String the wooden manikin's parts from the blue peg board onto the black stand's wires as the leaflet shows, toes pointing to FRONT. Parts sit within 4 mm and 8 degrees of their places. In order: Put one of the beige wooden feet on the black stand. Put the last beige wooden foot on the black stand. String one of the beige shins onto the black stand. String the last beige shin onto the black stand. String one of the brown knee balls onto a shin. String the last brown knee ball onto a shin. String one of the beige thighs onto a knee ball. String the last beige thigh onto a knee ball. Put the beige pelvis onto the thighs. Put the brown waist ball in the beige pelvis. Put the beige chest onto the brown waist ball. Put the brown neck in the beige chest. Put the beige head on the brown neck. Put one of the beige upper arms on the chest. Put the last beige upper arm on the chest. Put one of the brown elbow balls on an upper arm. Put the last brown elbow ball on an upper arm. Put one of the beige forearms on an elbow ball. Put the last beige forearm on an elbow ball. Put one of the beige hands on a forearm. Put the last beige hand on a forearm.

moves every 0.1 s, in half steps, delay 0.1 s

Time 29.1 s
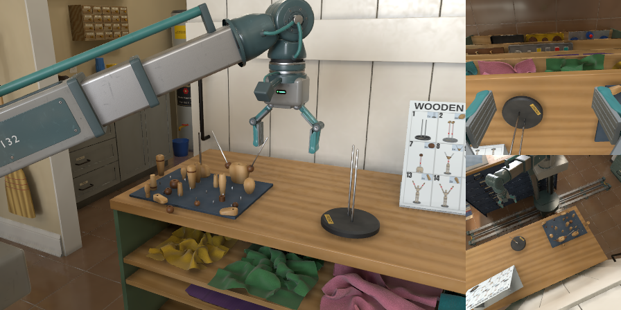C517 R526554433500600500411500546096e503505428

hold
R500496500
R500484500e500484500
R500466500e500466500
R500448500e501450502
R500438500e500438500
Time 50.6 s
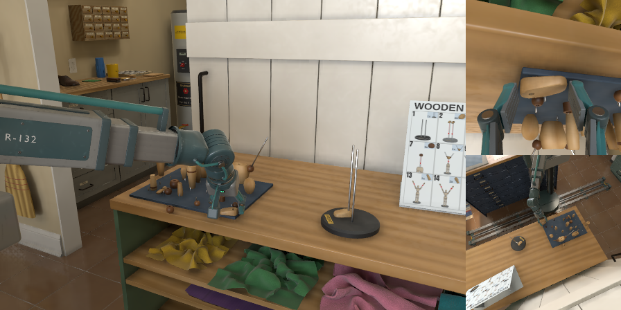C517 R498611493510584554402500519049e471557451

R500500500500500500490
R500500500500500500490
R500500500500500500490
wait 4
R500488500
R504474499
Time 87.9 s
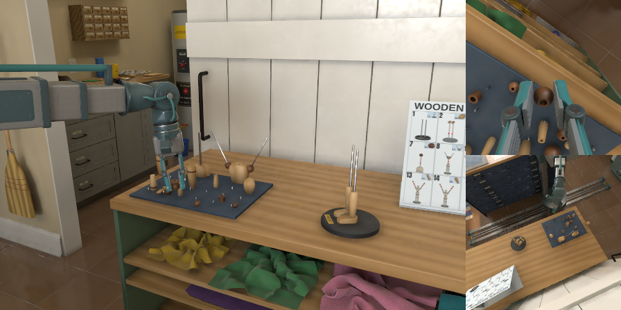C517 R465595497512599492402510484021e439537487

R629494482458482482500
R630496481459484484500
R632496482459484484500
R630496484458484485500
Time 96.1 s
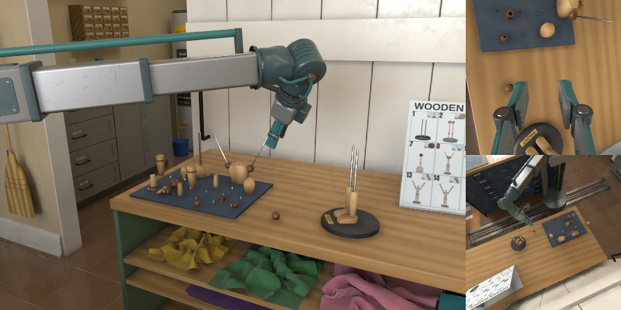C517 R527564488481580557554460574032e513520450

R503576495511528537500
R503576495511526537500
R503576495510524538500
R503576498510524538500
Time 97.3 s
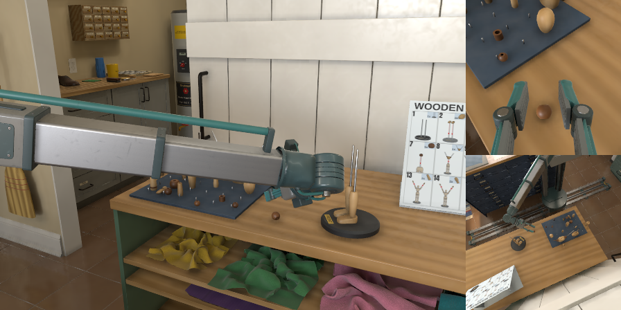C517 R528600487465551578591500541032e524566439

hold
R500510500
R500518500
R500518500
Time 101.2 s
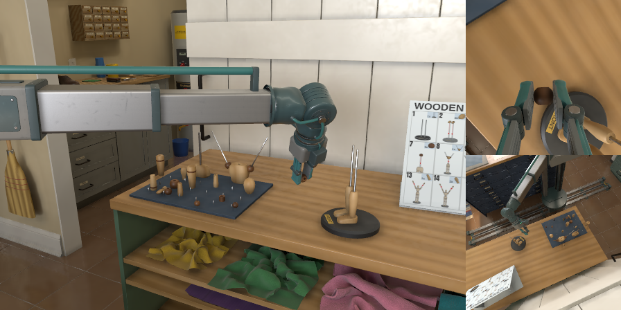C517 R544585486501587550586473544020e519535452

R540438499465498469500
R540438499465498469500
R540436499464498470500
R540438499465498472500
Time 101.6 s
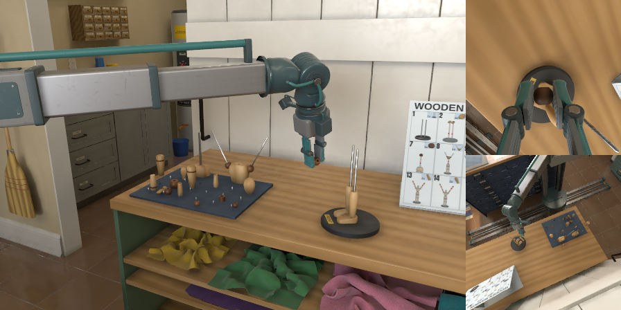C517 R551574486518593532579467552020e517522461

R540436499463498473500
R540438499462498474500
R540436499462498474500
R540436499460498476500
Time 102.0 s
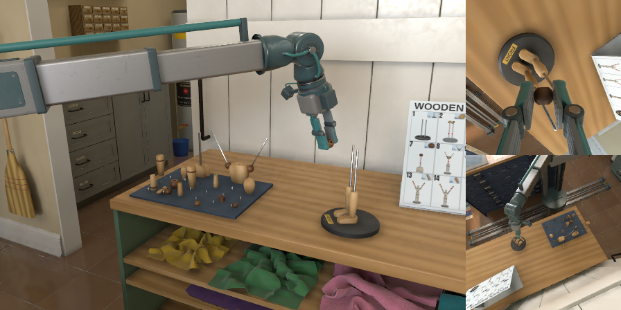C517 R558563486533594511573467560020e516512471

R539436497460498476500
R537440499459498477500
R536448497458498480500
R530466499458498480500
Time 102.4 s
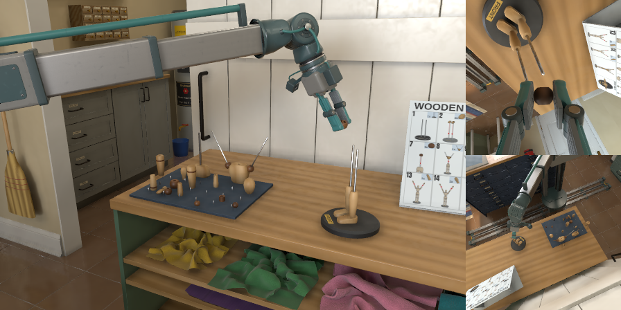C517 R565552485546588490567472569020e516505482

R526486497457500481500
R517512499457500481500
R512534498458500482500
R506550498459502484500
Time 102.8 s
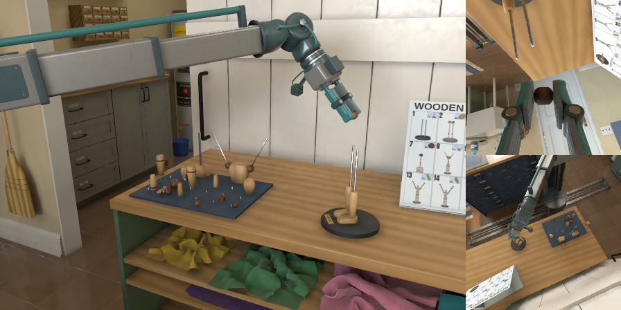C517 R570548485556577469564483575020e515507492

R503558498460502486500
R502552499467502488500
R500544500475500491500
R500534500
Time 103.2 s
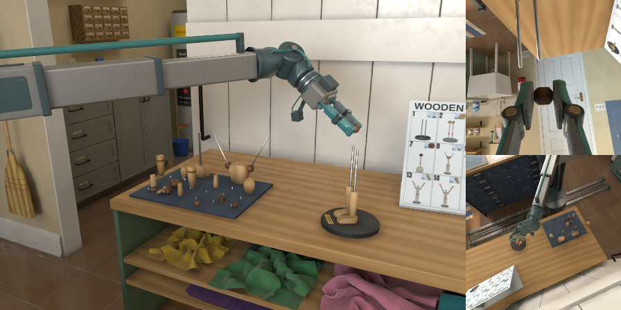C517 R571557484562562452564496577020e513523500

R499528498
R499518498
R499510498
hold
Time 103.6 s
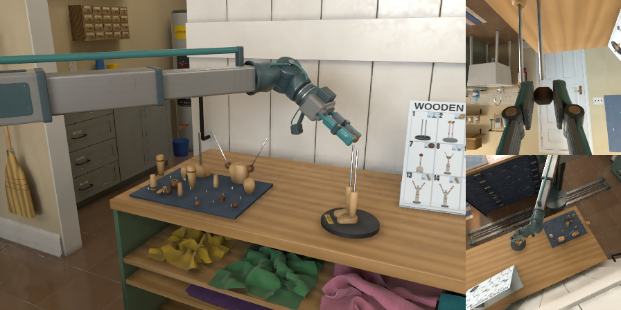C517 R571562484563558449564499577020e512529502

hold
hold
R500504500499500498500
R500508500
R501512502
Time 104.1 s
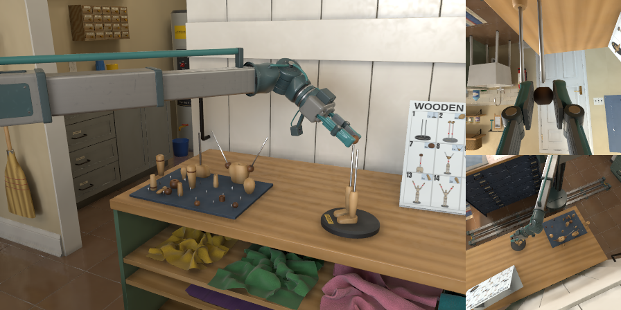C517 R570563484563558448564499577020e512530502

R501512502
R500510500
R500508500
hold
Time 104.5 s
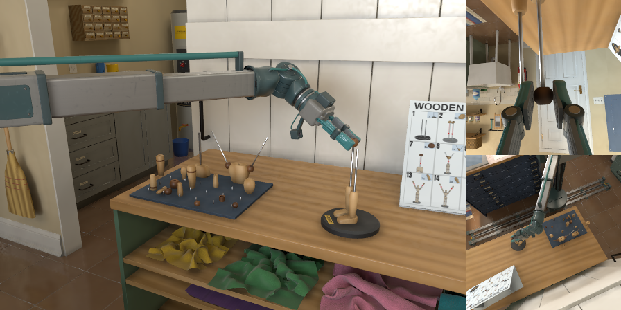C517 R570565484564557448564499577020e512532502

hold
hold
R500514500
R500528500
R500550500
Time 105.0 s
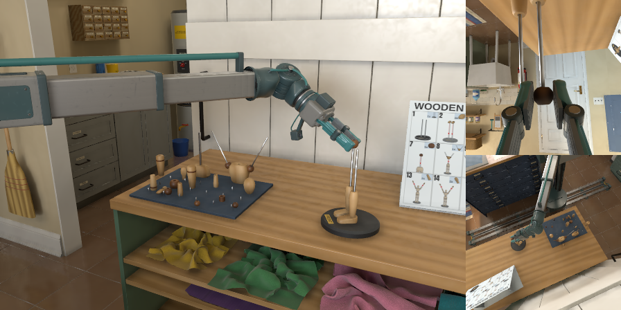C517 R571566484564557448564499577020e512533502

R500562500
R500574500
R500574500
R500574500
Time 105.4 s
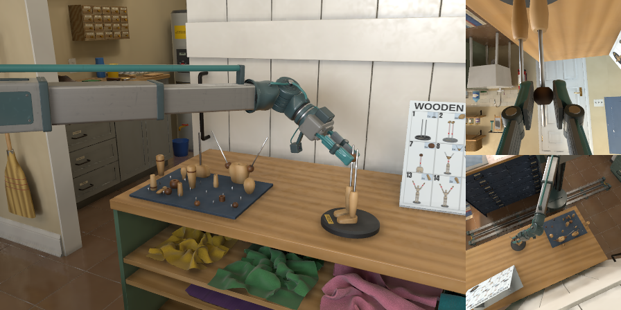C517 R570576484564557448564499577020e512542502

R500566500
R499552498
R500536500500500500510
R500520500
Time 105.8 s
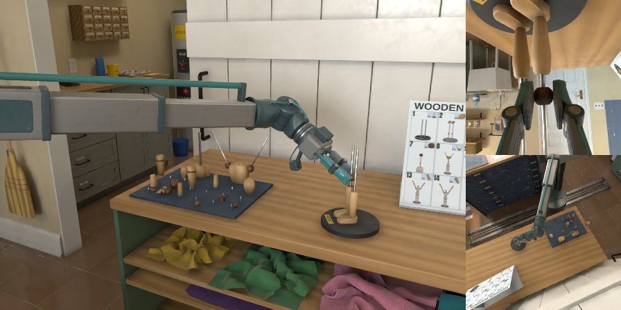C517 R570588484564557448564499577020e512552502

hold
hold
hold
hold
R487492510
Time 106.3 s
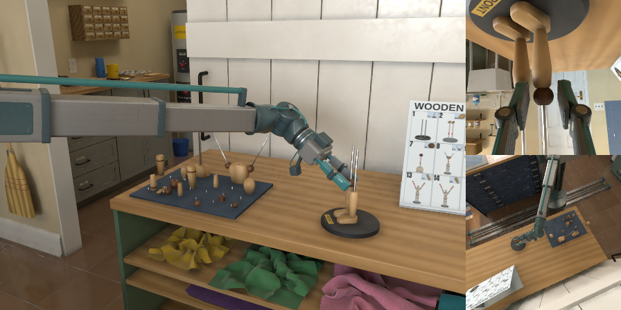C517 R570590484564557448564499577030e512554502

R472484520
R443480535501500502500
R420482543504498505500
R396490547506496508500
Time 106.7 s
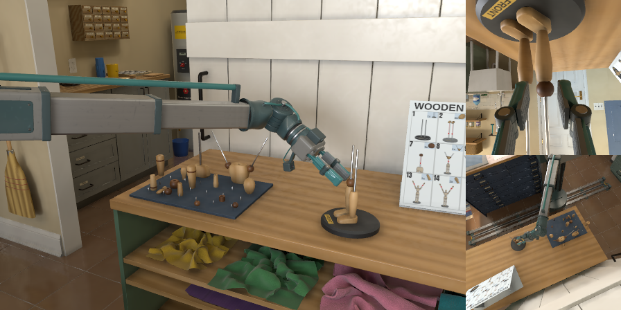C517 R565588488564558449564499577030e508552505

R384498544506496511500
R377506544507494512500
R376508543506494513500
R376508543507494512500
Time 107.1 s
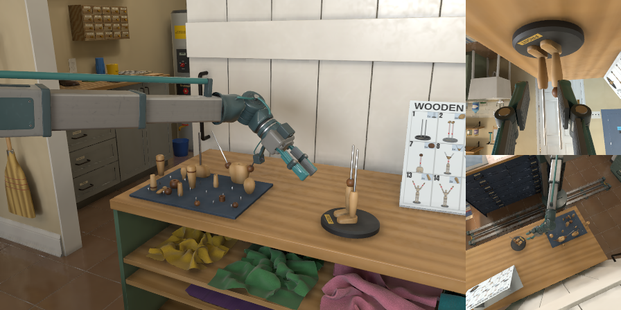C517 R544587496561563453561499579030e491549509

R376508540507494512500
R377510542508494514500
R376510543508494514500
R376510543508494514500
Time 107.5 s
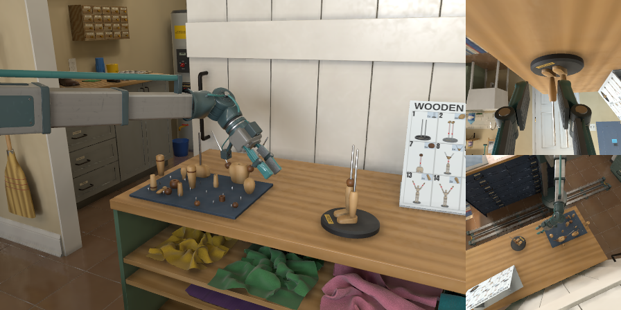C517 R523589503558570458558500581030e472547512

R376508543507494512500
R377508542507494512500
R377508542507494512500
R376510543508492514500
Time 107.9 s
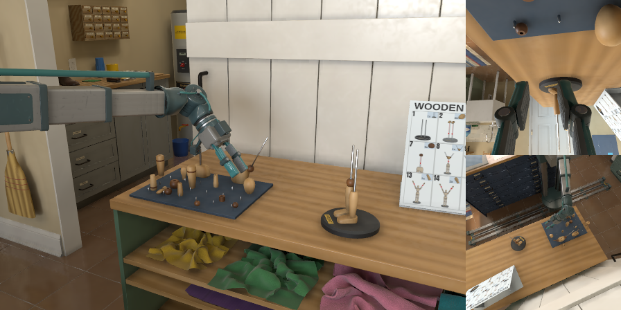C517 R501590511555575463555501584030e454545515

R376510543508492514500
R376510543508492514500
R377508542507494512500
R377508542507494512500
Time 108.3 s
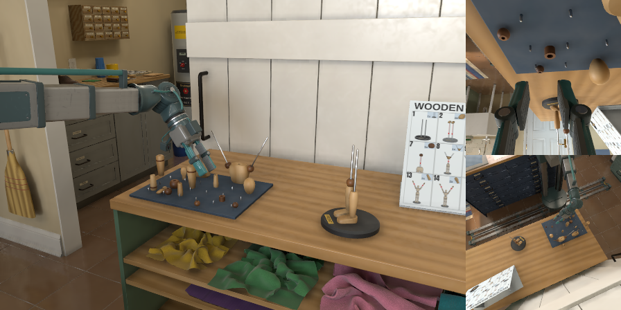C517 R479592518550581470551501586030e436544517

R379508540507494512500
R392508537507494512500
R411510530507494509500
R442522520505496506500
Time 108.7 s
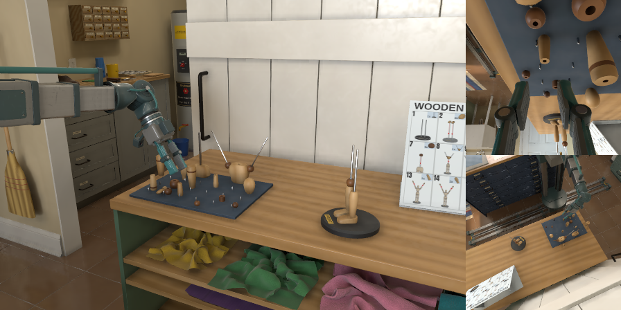C517 R459593525546585475548501588030e419542519

R469534509
R488538504
R497532502
R498520501
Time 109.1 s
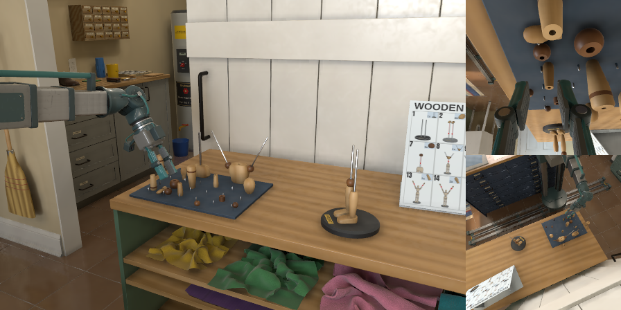C517 R453599527545586477546500589030e414545520

R500510500
hold
hold
hold
hold
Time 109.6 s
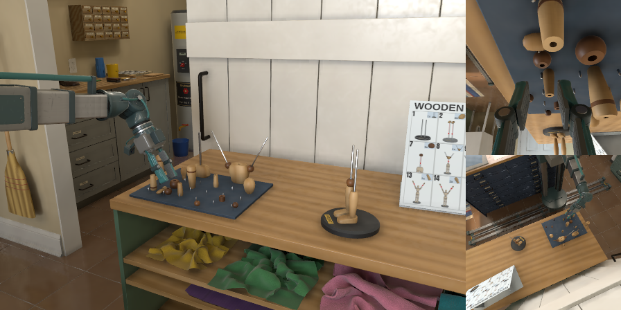C517 R453600527544587477546500589030e414548520

R500516500
R500534500500498500500
R500548500
R500550500
R500538500
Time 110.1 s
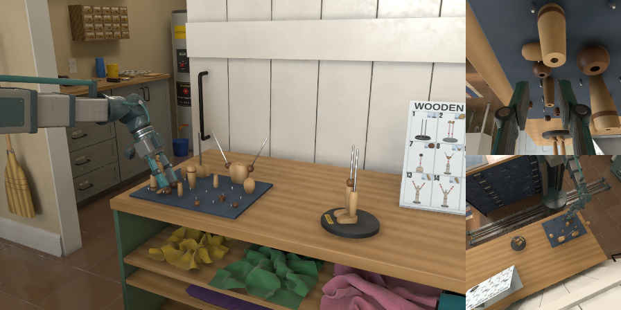C517 R453605527545587477546500589030e414552520

R500522500
hold
hold
R500500500500500500470
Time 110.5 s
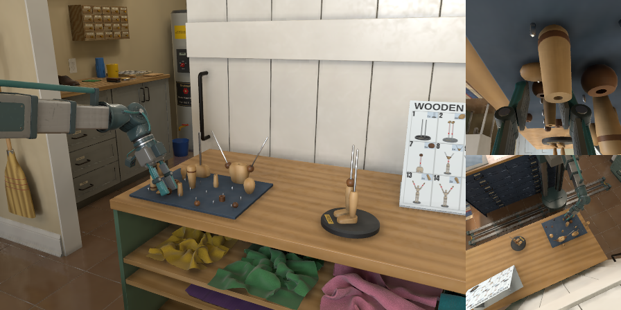C517 R453610527545587477546500589030e414556520

hold
hold
hold
hold
hold
